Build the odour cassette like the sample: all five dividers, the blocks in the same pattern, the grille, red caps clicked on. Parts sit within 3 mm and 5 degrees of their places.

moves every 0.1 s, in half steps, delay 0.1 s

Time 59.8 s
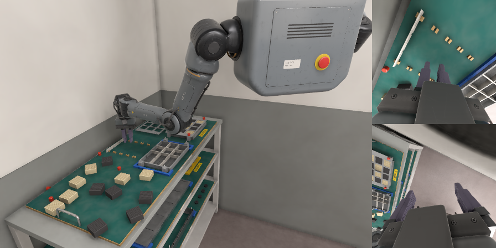C524 R597569590500600500599500517094e650483540 L417652530500600500600500494020e482595471

L443498526500538500500
L445500525500536500500
L455506521500530500500
L464512516503524500500
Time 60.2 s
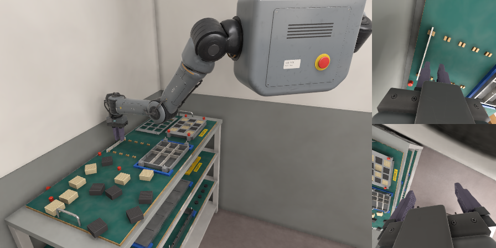C524 R597569590500600500599500517094e650483540 L405653535500600499594500467020e469584477

L478516509503514500500
L490514504500506500500
L499510501
hold
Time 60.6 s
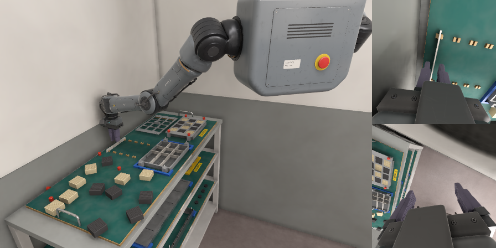C524 R597569590500600500599500517094e650483540 L401655537500600500591500458020e464580478

hold
L500500500
hold
L500506500
L501514499
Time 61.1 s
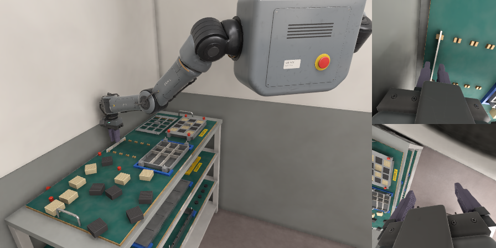C524 R597569590500600500599500517094e650483540 L401656537500600500591500458020e464580479

L503522500
L501524501500498500500
L500520500
L499512499
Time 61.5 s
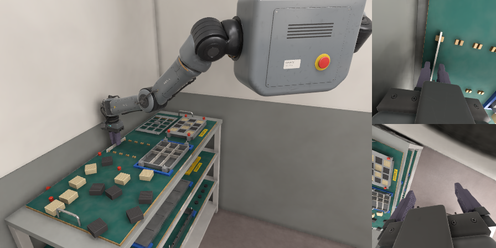C524 R597569590500600500599500517094e650483540 L402661537500600500591500459020e463578479

L499506499
hold
hold
L500500500500500500480
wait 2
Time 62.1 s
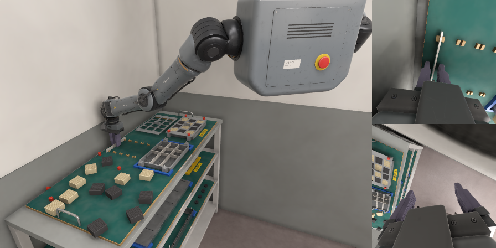C524 R597569590500600500599500517094e650483540 L401662537500600500591500459020e463578480

hold
hold
hold
hold
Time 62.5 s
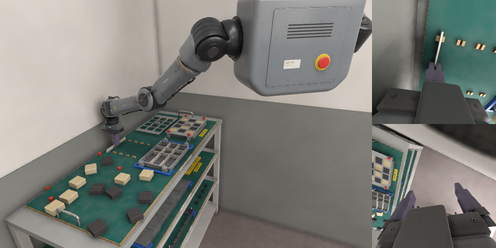C524 R597569590500600500599500517094e650483540 L401662537500600500591500459002e463578480

hold
L500486500
L501472501
L506456498500498500500
L512448492500492500500
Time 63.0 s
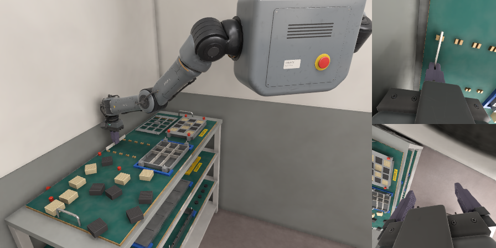C524 R597569590500600500599500517094e650483540 L402656537500600500591500459002e465581478

L525458483500482500500
L537476475499474499500
L547492469499468499500
L552500465499464499500
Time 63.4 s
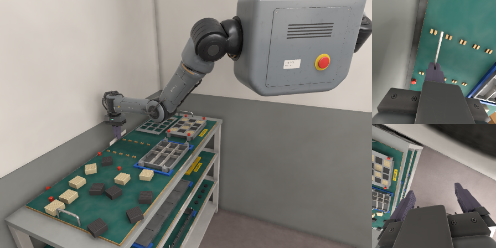C524 R597569590500600500599500517094e650483540 L409649532500600500597500477002e476590474

L553502464499464499500
L552500465499464501500
L550500466500464503500
L550502466501462501500
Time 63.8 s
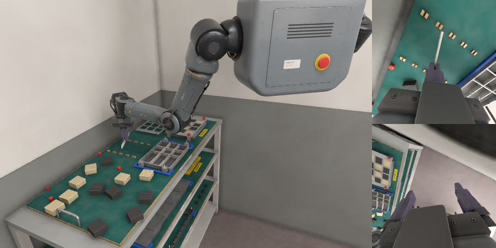C524 R597569590500600500599500517094e650483540 L419649525499600500600501501002e486597469

L550502466503462500500
L550500466504464502500
L550500466503464503500
L550502466501464501500
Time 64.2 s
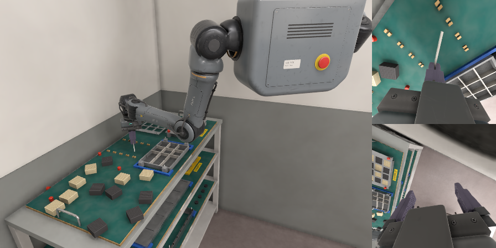C524 R597569590500600500599500517094e650483540 L432650517497600502594502533002e502604459

L549502468503464500500
L550500466503464500500
L553500466501464499500
L550500466503464497500
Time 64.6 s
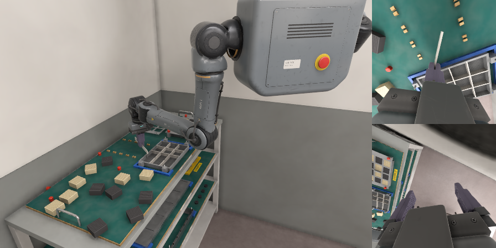C524 R597569590500600500599500517094e650483540 L442650510496600503583502555002e511606452

L550500466503464497500
L550502466500464497500
L552502465500464497500
L550500466500464497500
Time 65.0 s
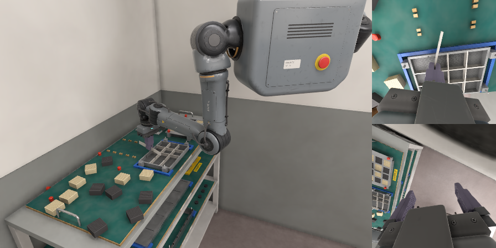C524 R597569590500600500599500517094e650483540 L454650501497600503562499578002e524606440

L547504469500466497500
L543508473500470497500
L530516479498480494500
L516524488493490493500
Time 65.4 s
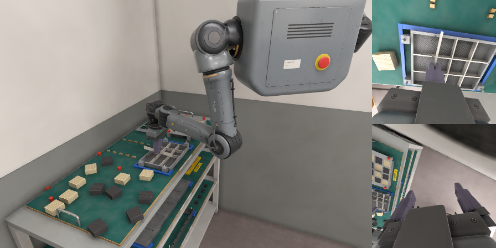C524 R597569590500600500599500517094e650483540 L463651496498600503545498589002e529605433

L507522496493496493500
L501514499495498494500
hold
L500502500
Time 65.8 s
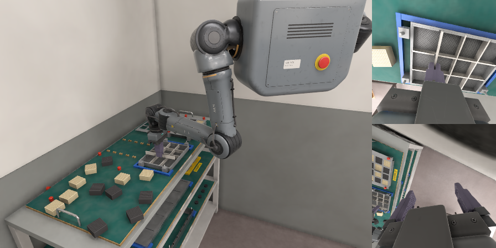C524 R597569590500600500599500517094e650483540 L464655495503600499541500591002e529605434

hold
hold
L500504500
L501508499497500500500
L500506497
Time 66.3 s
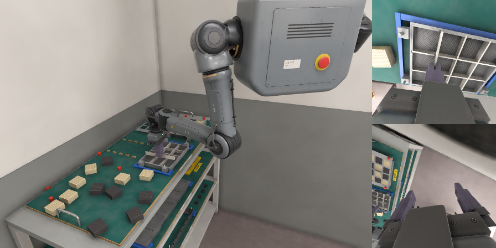C524 R597569590500600500599500517094e650483540 L464656495504600498541500591002e529605434

L499502499500498500500
L499502499
L500502500501498501500
L499504501501500504500
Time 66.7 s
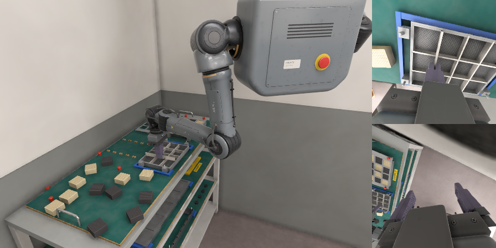C524 R597569590500600500599500517094e650483540 L464656494503600498540501591002e528605433

L499504501501502504500
L497502500503502503500
L497502500501502501500
L499502499501504501500
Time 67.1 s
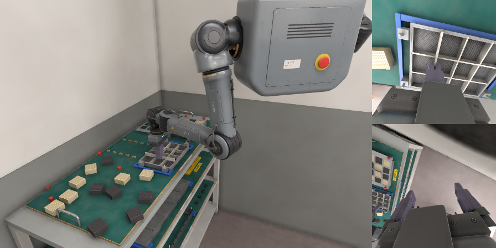C524 R597569590500600500599500517094e650483540 L464657494501600499541501591002e529604432

L499502499
L501508499
L503512497499498501500
L501510499
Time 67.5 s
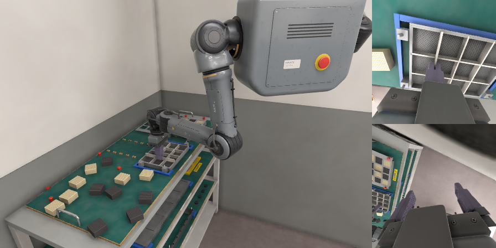C524 R597569590500600500599500517094e650483540 L464658494500600499542500591002e529604432

hold
L499502501
hold
L500502503
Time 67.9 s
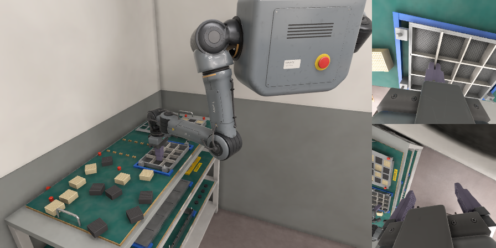C524 R597569590500600500599500517094e650483540 L464659494500600499542501591002e528604431

hold
L500502500
L500504500
hold
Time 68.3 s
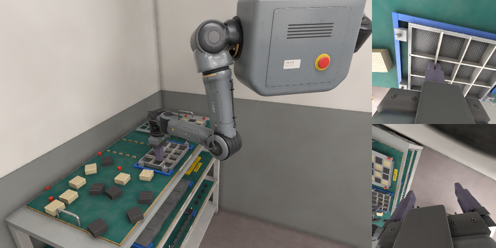C524 R597569590500600500599500517094e650483540 L464660494500600499542501591002e528604431

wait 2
L500502500
L501504499
L501504499
L500504500500500500518
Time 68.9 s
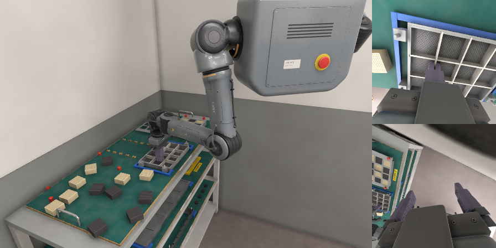C524 R597569590500600500599500517094e650483540 L464661494500600499542501591002e528604431

hold
hold
hold
hold
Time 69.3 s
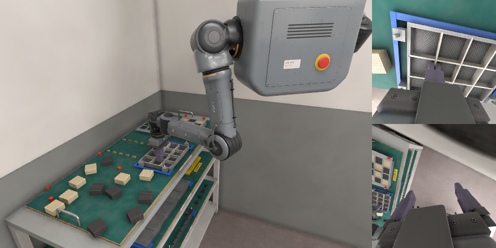C524 R597569590500600500599500517094e650483540 L464661494500600499542501591007e528604431

hold
L500498500
L500488500
L500472500500500500540
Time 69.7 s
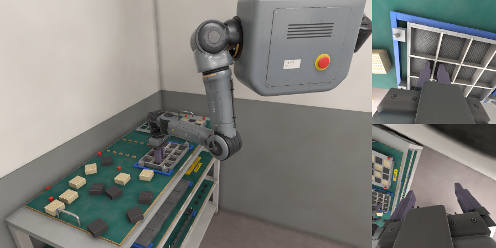C524 R597569590500600500599500517094e650483540 L464661494500600499542501591020e528604431

L497454497503504503540
L492446494504508504529
L484458485503518503500
L477476480501526501500
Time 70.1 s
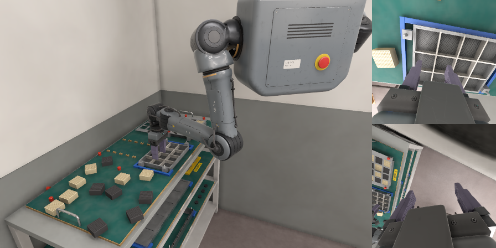C524 R597569590500600500599500517094e650483540 L463651493498600501546500589063e530604431

L473490476500532503500
L469498471499536501500
L468500470499538501500e498500510
L466500471499538501500
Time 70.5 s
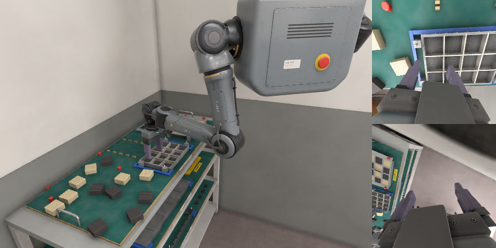C524 R597569590500600500599500517094e650483540 L457649488497600502564501577063e532604434

L468500470497538503500e493502507
L469500471499538501500e493502507
L468500470499538501500e492502515
L468500470497538500500e490504522
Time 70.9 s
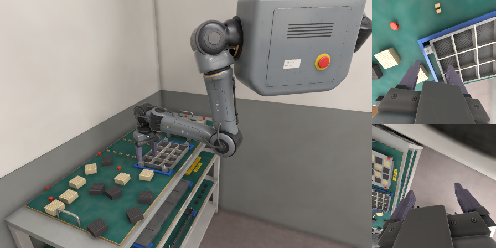C524 R597569590500600500599500517094e650483540 L449649481497600502586502552063e530604438

L471500470496538498500e487504525
L471500470496538498500
L468500470497538497500
L468500470497538497500
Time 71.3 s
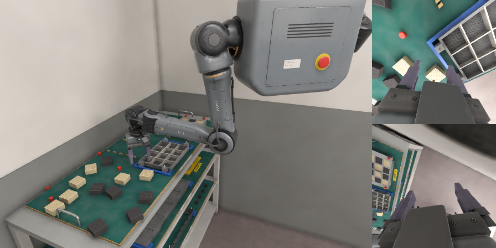C524 R597569590500600500599500517094e650483540 L444649475498600501596502528063e528605442

L469500471499538499500
L471500470499536499500
L469498471500536500500
L468500470500538500500
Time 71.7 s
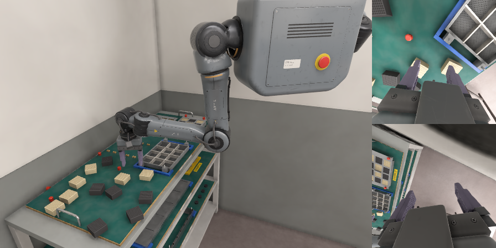C524 R597569590500600500599500517094e650483540 L437649468500600500600500500063e523606447

L469500471500538500500
L469502471499536501500
L474510477499530501500
L481518482500522500500
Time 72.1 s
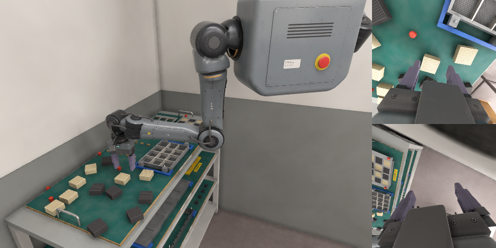C524 R597569590500600500599500517094e650483540 L430649462500600500596500471063e518606451

L491520490500512500500
L496518496
L500512500
hold
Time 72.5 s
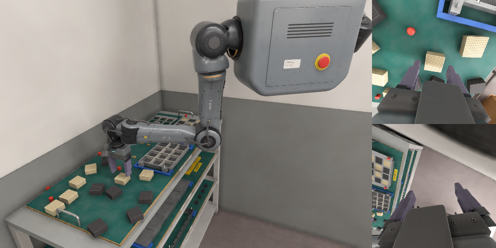C524 R597569590500600500599500517094e650483540 L427653459500600500592500461063e516606450

L500500500
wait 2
L500504500
L501510499
L501516499
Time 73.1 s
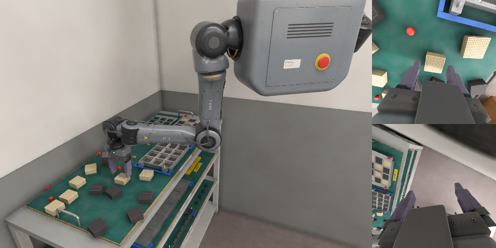C524 R597569590500600500599500517094e650483540 L427654459500600500592500461063e516606449

L501520499
L500518500
L500512500
hold
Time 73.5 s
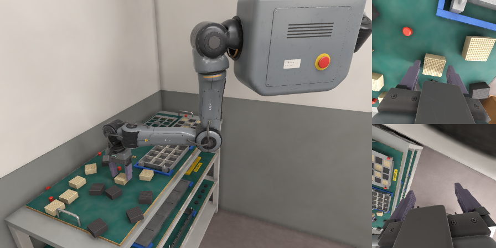C524 R597569590500600500599500517094e650483540 L427658459500600500592500461063e516606448

hold
L501500501500500500478
hold
L500500500
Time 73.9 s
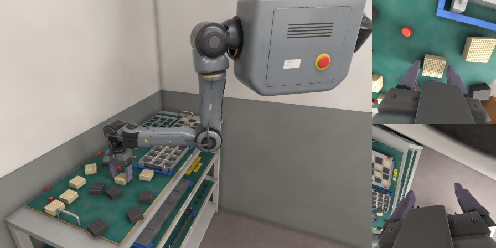C524 R597569590500600500599500517094e650483540 L427658459500600500592500461063e516606448

hold
hold
hold
hold
L500500500500500500493
L500500500500500500504
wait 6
L500488500
